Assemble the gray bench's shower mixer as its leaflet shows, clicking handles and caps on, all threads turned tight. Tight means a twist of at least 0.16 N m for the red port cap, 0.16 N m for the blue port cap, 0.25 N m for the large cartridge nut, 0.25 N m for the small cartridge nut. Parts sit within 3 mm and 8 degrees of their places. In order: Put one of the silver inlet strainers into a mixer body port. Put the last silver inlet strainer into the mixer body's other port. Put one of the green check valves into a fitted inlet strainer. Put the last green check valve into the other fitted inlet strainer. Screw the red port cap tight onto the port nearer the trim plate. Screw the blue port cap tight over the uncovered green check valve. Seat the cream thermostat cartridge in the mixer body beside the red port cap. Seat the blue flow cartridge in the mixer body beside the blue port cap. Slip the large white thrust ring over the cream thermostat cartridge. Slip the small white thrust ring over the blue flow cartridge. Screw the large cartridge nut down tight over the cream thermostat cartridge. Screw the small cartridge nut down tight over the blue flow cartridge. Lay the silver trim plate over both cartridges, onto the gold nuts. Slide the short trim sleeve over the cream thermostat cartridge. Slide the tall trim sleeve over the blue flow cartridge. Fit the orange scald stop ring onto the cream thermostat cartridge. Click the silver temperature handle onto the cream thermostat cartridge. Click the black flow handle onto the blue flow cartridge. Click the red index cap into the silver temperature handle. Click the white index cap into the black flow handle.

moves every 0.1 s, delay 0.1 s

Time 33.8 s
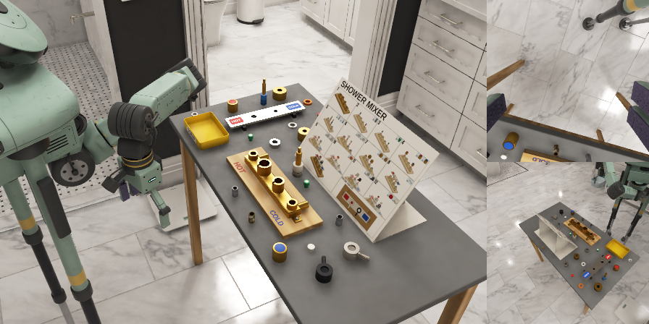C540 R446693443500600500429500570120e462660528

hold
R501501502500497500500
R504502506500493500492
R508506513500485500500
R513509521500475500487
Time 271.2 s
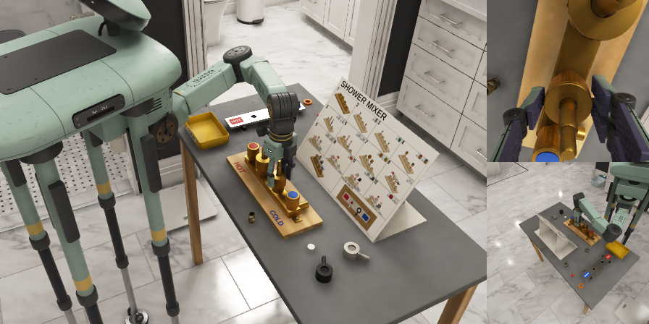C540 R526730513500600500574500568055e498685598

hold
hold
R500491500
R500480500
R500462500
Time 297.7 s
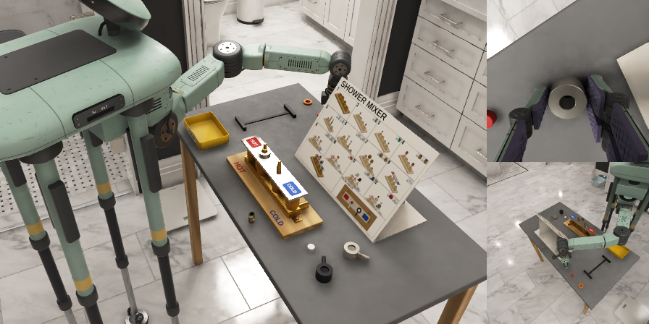C540 R578747598500600500492500400037e488685606

hold
hold
R500500500500500500494
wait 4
R500492500
R500481500
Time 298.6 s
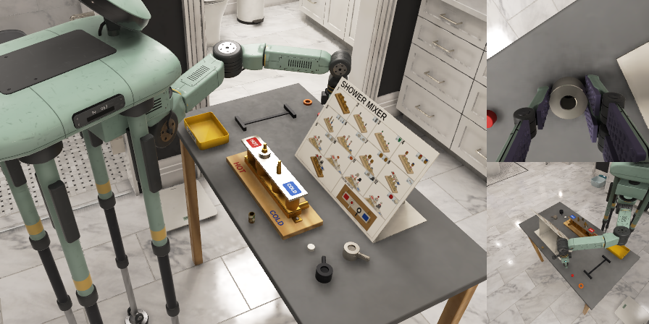C540 R578747598500600500492500400036e488685606

R500463500
R500449500
R500440500
R500438500
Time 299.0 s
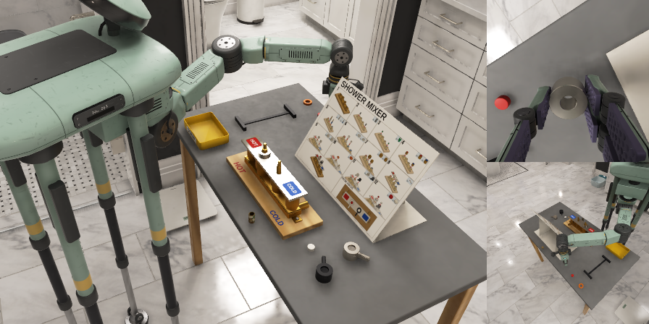C540 R578734598500600500492500400036e488679605

R500437500
R500437500
R500438500
R500436499
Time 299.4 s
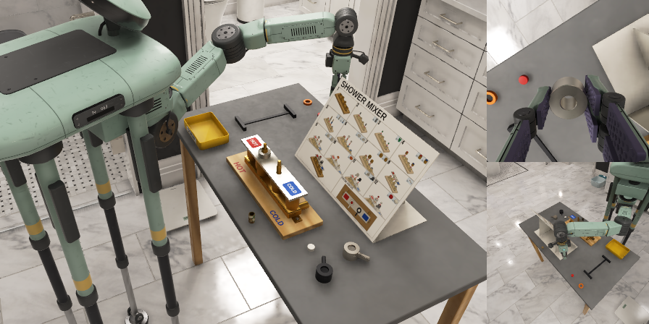C540 R577708599500600500492500400036e489668599

R497440495500501500500
R493441489500504500500
R485453477501509500500
R477467465501513500500
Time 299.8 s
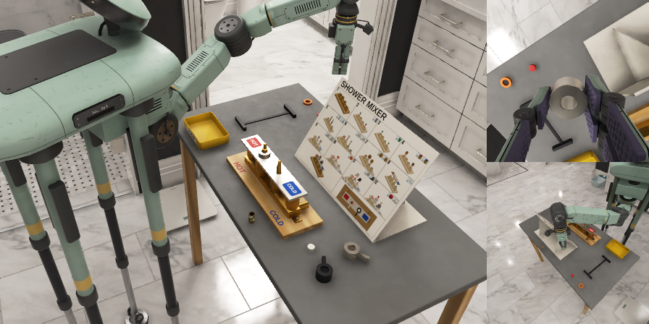C540 R576683596500600499489499401036e493657590

R470483455500516500500
R467496451499518501500
R466507449499519501500
R467512447499519501500
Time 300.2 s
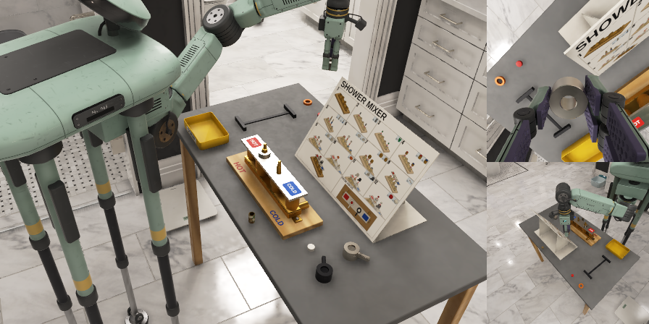C540 R563674577501600501465501406036e481650595

R468516448499519501500
R469520448499519501500e494509511
R470523449498518501500
R471525449498517501500
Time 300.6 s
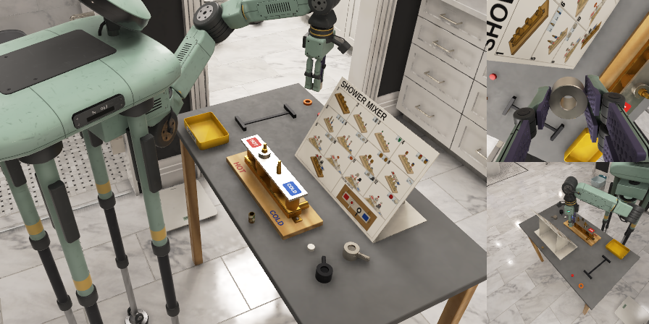C540 R550681556501600501442501419036e478652599

R471525449499517501500
R471525448499518501500
R470525448499519501500
R472524450499518501500
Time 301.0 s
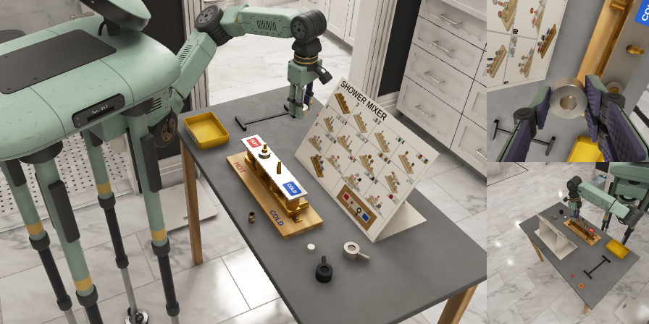C540 R539691535500600501424501436036e481655599

R472526451499517500500
R475527455499515500500
R482529468499511501500e519515494
R489530482499507501500e521528499
